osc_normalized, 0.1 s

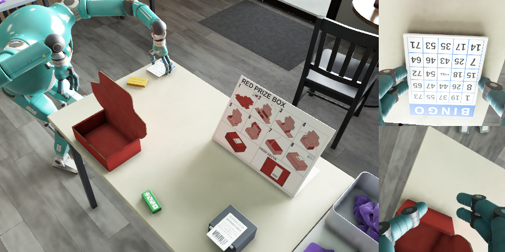R 406 -337 961, 1 -1 -100, 0 100 -1, 39, tips 0 -29 145, 12 28 146, -12 28 146. L 641 127 817, 0 1 -100, -89 45 0, 94, tips 0 58 146, 12 -53 147, -12 -52 147. Base. Camera 1197 -1272 1913, -19 67 -72, 96 29 2

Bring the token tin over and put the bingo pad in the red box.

[0.000, 0.000, 0.000, 0.000, 0.000, 0.000, 0.38, 0.000, 0.000, 0.000, 0.000, 0.000, 0.000, 0.000, 0.000, 0.000, 0.000, 0.001, 0.047, 0.000, 0.000, 0.000, -0.25, 0.000, 0.000, 0.000, 0.000, 0.000, 0.000, 0.000, 0.000, 0.000, 0.000, 0.000, 0.000]
